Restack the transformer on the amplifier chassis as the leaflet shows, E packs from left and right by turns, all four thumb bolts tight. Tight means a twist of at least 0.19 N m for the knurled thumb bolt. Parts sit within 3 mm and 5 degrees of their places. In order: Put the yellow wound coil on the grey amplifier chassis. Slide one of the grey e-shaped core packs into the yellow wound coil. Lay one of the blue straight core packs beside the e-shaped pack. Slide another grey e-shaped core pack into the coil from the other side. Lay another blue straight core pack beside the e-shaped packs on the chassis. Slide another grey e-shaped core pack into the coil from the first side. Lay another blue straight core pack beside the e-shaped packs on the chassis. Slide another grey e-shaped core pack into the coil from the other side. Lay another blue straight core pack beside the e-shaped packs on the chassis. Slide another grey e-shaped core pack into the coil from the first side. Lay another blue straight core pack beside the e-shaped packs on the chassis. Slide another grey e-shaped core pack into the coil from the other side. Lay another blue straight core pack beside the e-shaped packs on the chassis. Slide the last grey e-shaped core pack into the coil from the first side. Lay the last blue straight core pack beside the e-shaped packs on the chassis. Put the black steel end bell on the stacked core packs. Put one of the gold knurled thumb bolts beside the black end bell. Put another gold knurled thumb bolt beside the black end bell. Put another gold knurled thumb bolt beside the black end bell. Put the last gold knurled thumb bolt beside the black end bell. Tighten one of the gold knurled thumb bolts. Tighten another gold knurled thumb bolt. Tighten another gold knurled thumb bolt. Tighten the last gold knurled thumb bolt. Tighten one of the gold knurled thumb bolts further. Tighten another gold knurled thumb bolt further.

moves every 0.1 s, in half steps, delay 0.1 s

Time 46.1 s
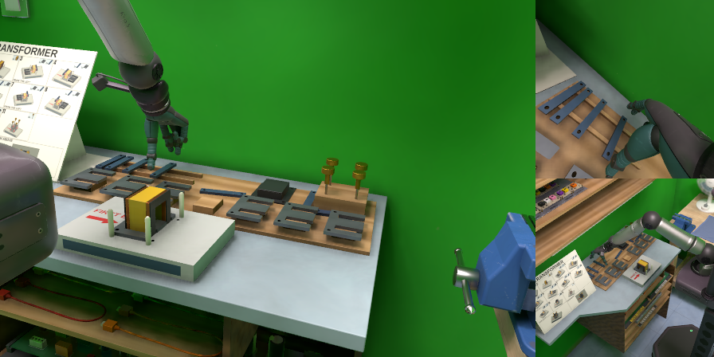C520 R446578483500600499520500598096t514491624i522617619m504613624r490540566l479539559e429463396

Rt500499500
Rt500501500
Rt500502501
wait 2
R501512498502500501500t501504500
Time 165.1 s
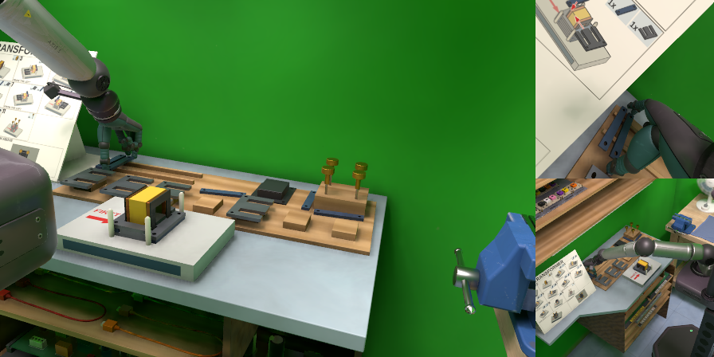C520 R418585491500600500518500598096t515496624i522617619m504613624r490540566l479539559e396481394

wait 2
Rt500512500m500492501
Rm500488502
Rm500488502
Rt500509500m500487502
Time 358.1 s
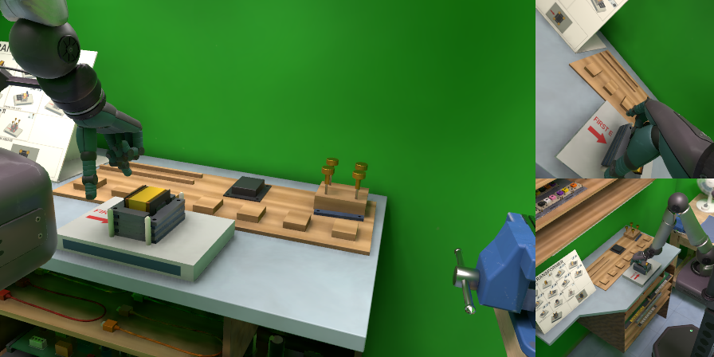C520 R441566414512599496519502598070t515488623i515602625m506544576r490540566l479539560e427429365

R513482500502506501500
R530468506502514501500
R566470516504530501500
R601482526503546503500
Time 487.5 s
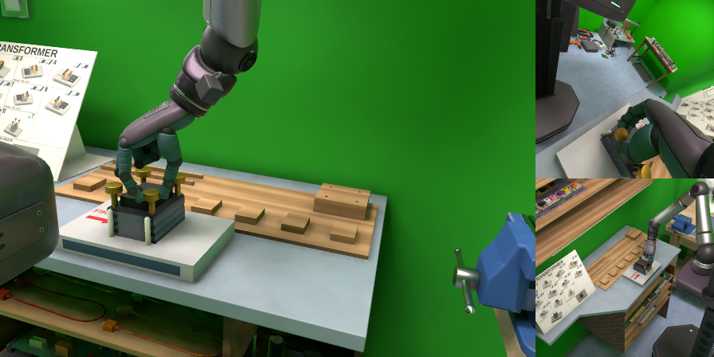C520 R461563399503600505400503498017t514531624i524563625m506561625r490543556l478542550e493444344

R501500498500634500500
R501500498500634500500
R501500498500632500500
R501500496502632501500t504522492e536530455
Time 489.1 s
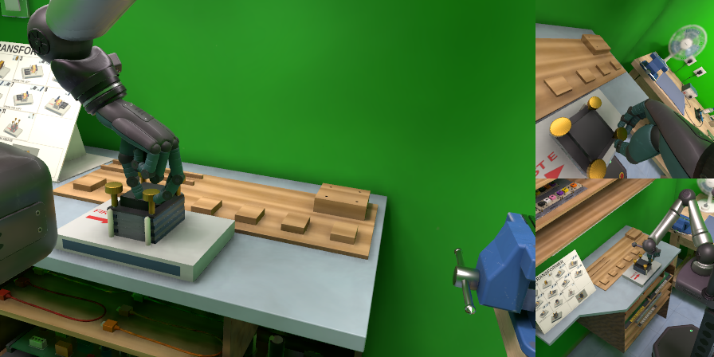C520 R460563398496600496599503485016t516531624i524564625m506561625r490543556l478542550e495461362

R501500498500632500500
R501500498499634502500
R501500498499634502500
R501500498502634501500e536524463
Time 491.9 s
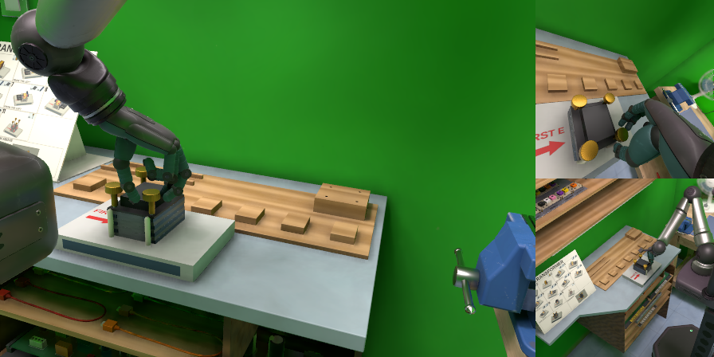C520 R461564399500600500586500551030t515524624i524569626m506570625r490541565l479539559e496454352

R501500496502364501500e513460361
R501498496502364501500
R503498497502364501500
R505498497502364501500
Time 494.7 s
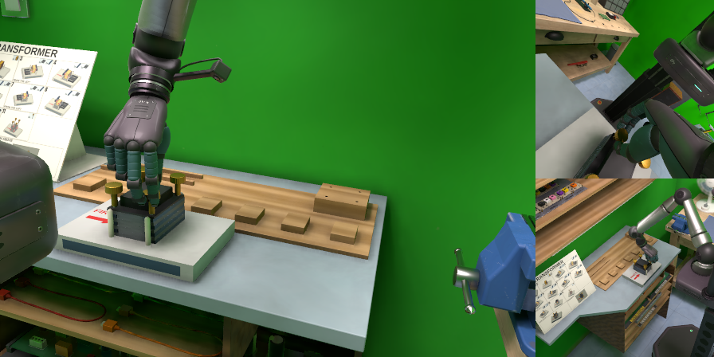C520 R461564399501600500487500401019t514528625i525562626m506562626r490541566l479539559e488455367

R503500499502632501500t503515496i498491497m500494497r500500498l500501498
R502500501501636503500t504525492i498489496m499490495r500500497l501500497
R503500499501636503500t504526491i497487495m499488495l501500497
R503500499501638503500m499488495r500500497l501501498
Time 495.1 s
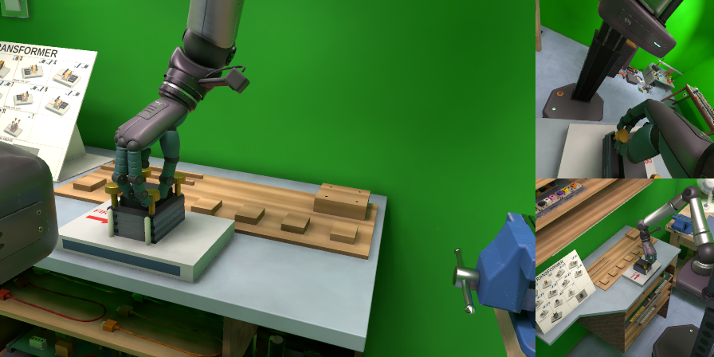C520 R461564399501600500420501440017t514530624i525560626m506562625r490541564l479539557e495454356

R501500496502638501500r500500497l501500498
R501500496502638501500l500500498
R501500496502638501500r500500497l500500498
R501500496502638501500
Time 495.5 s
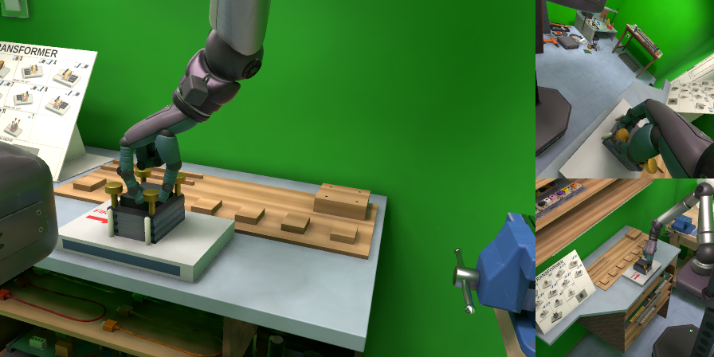C520 R461564399500600500402500520016t514530624i524561626m506562625r490540561l479539555e498448340

R501500496500638500500m500488494r500501497l500501498
R501500496500638500500
R501500496500638500500
R501500496501638498500r499501498l500501499e518518483
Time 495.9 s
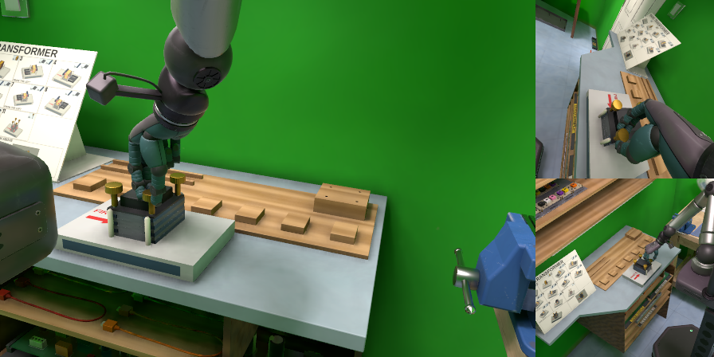C520 R460564399500600500450500587016t514530624i524561626m506562625r490541558l479540552e496443327

R499500496501636498500
R500500494500636500500
R500500494500636500500
R499500496500636500500e495546635
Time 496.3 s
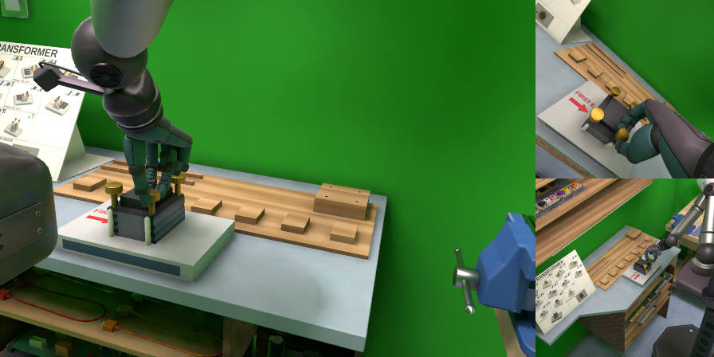C520 R461564399499600501532500595016t514530624i524561626m506562625r490542556l478541551e500447329

R499500496499636497500
R499500496499636497500e474552635
R497500495497636497500
R497500497498636499500e476554591
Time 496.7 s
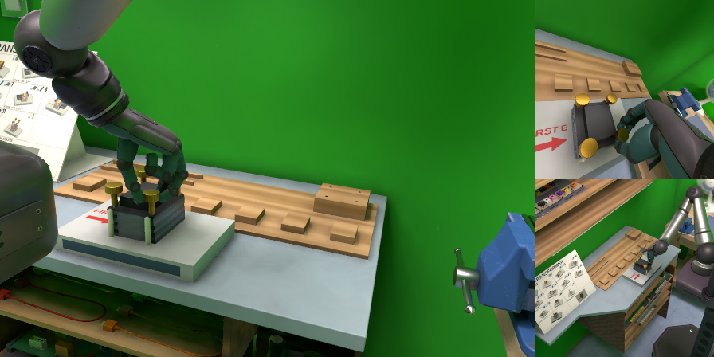C520 R461564399499600501592500538016t515530624i524561626m506562625r490542556l478541551e498455352

R499500497498636499500
R499500497497636501500e495548547
R499500497499636502500
R499500497499636502500e513540513
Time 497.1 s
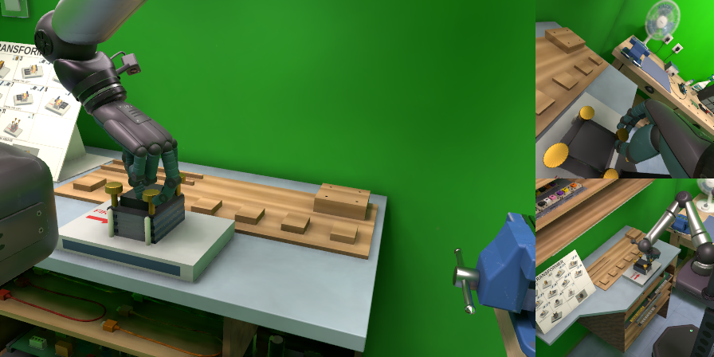C520 R461564399500600501590500456016t515530624i524561626m506562625r490542556l478541551e494464365

R499500497500636500500
R499500497499636502500
R501500498499636502500e537526466
R501500498499634502500
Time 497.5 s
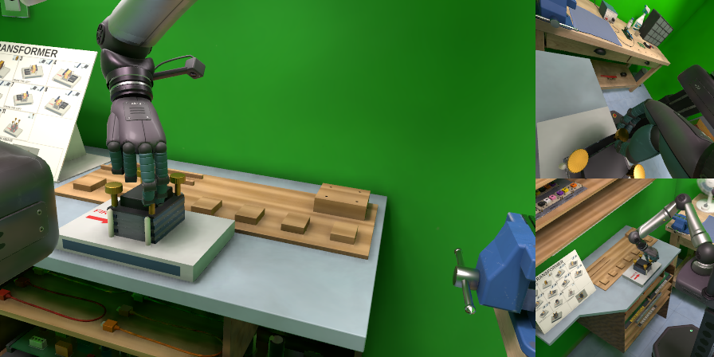C520 R461564399501600501527500404016t515530624i524561626m506562625r490542556l478541551e497470366

R501498496499622502500t503521493m499489496r500501499l500501499
R499500496502602501500t504523491m499488495
R499500496502566501500
Rt504524491m500489495
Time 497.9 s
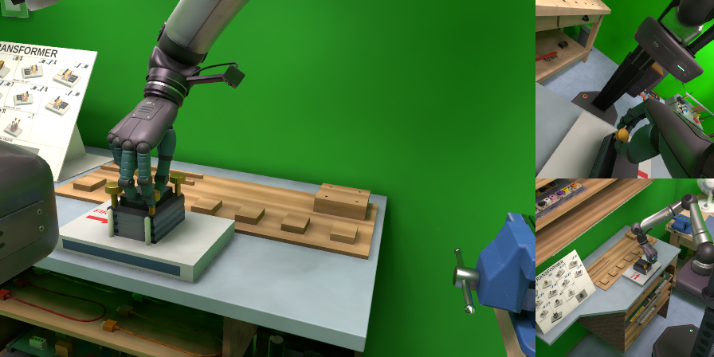C520 R461564399500600500457500410016t515530624i524561626m505562625r490543556l478542551e504472357

hold
R499498497t504521493i498488496m500491496
R499498497500500500500t503517495i498490496m500493497
hold
R499498497500496500500t502513497i498493498m500494498
R501498498500472500500t501505499i500497499m500498499e494508517
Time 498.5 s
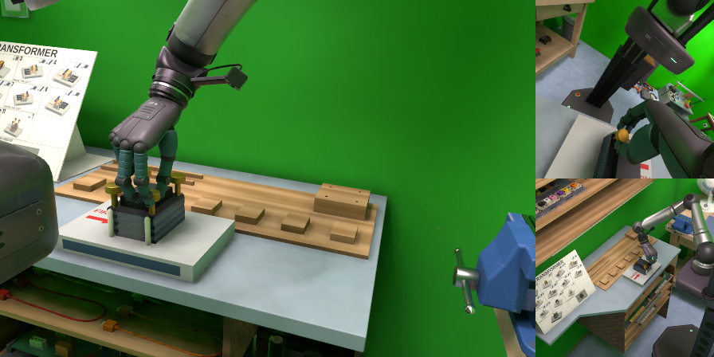C520 R461564399500600500450500413017t515529624i524560626m506561625r490543555l478542551e505472355

R501498498500442500500t500499500i500501500m500501500
R500500500500406500500t500497500i500503500m500503500
R498500499501382498500t500496500i500505500m500505500
R497500501501368498500t499494500i500510500m500508500r500499504l501498503
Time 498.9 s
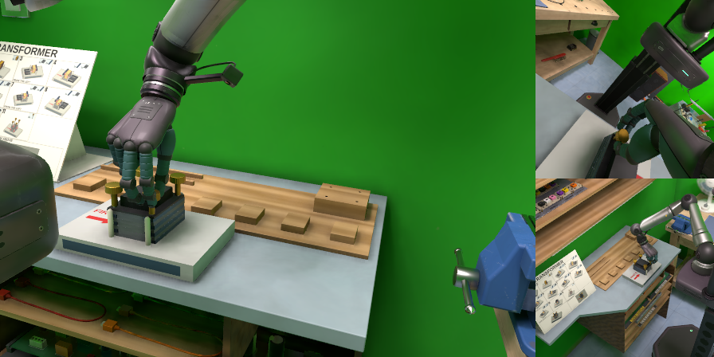C520 R461564399500600500478500402021t515527625i524562626m506563625r490543555l478542551e503472359

R496498499501366498500t500497500i500507500m500505500l501497505e464482538
R499498497499364497500t500499500i500504500r500498507l501497505
R499498497499364497500t500501500m501500500r500499503l500499505
R499498497499364497500i500499500r500500502e487466496
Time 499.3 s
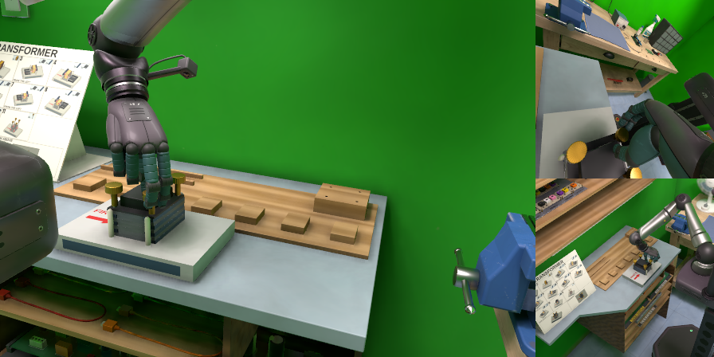C520 R461564399500600501557501418032t515523625i524570626m506570625r490541560l479539555e496469366

R499498497500364500500t500501500r500500502l500500503
R499498496500364500500e508462458
R499498496500364500500r500500502
R499498496501364498500r500500502e523454419
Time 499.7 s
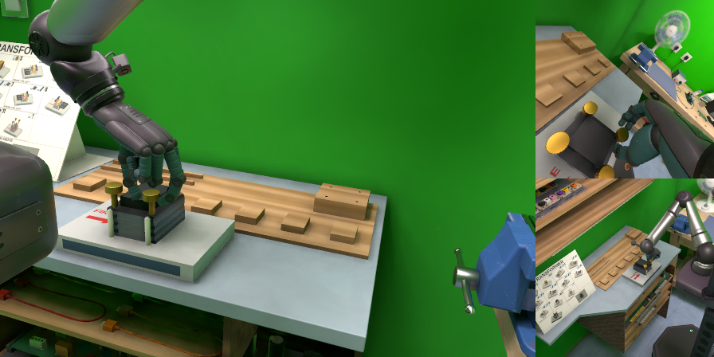C520 R461564399500600500599500488031t515524625i524569626m507569625r490541563l478539559e495462363

R501498496501366498500r500500502
R501498496502364501500e529454369
R501498496500364500500
R501498496502364501500e512458356
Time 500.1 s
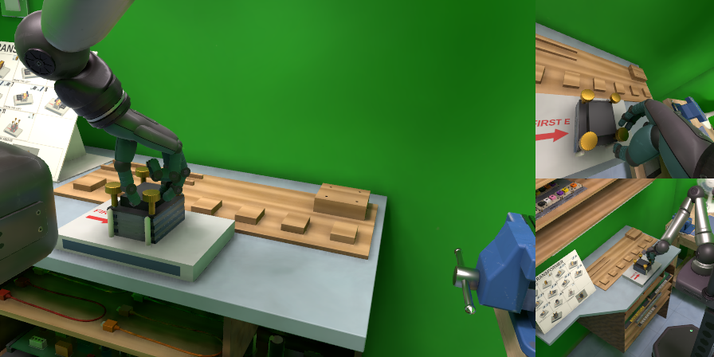C520 R460564399500600500575500566031t515524625i524569626m507569625r490541565l478539559e499454347

R501498496502364501500
R503500497502364501500
R505498497502364501500
R505498497500364500500
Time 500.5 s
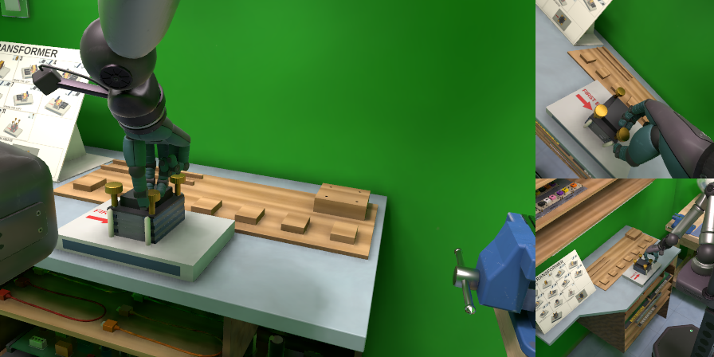C520 R460564399501600500500500600031t515524625i524569626m507569625r490541566l478539559e499445326

R504498499499364502500e488492536
R504498499499364502500
R506498502499364502500
R506498502498366499500
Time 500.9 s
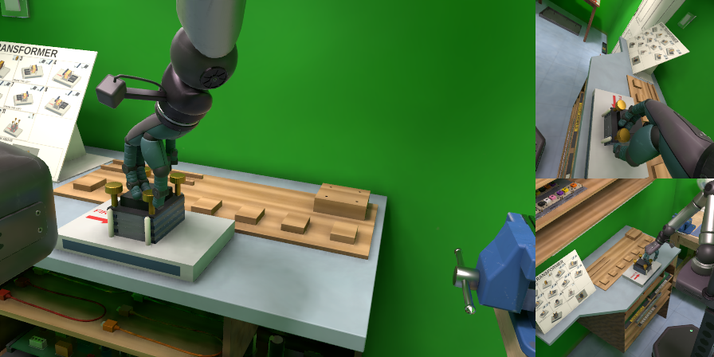C520 R460564398501600501425500566031t515524625i524569626m507569625r490541566l478539559e496443330

R504498501498366499500
R501498503498364499500
R501498503498364499500
R501498504498364499500
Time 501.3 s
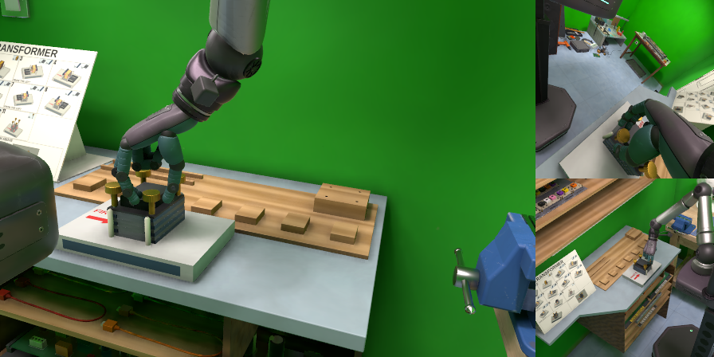C520 R461564398500600501401500488031t515524625i524569626m507569625r490541566l478539559e497450344

R499498504498366499500e464526594
R497498503498366499500
R497498503499366497500
R497498501499378497500
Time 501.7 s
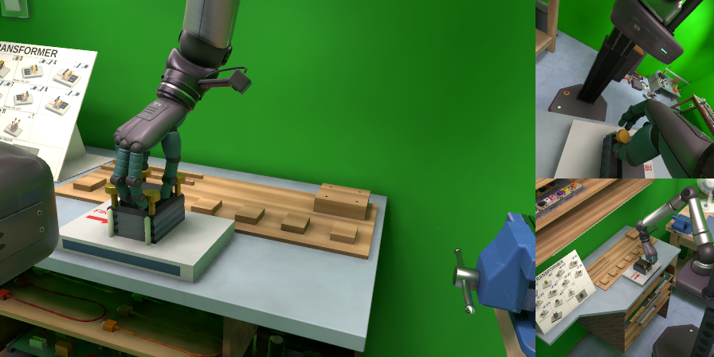C520 R461564398500600501443500418031t515524625i524569626m507569625r490541566l478539559e492455359

R498498499499398497500
R498498499500434500500
R498498499500468500500
hold
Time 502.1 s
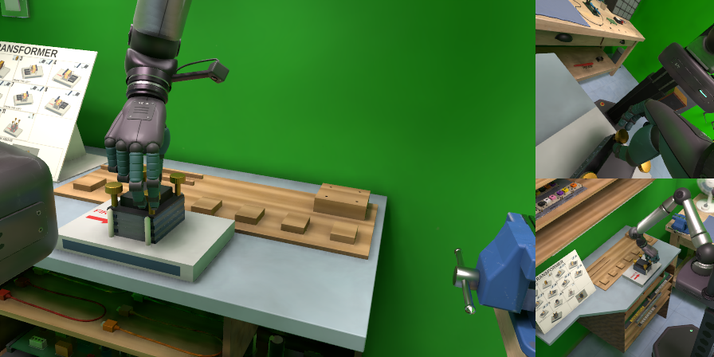C520 R461564398500600500505500400031t515524625i524569626m507569625r490541566l478539559e486454367

hold
hold
R501500498500530500500t500513500i500488500m500488500
R501500498500560500500
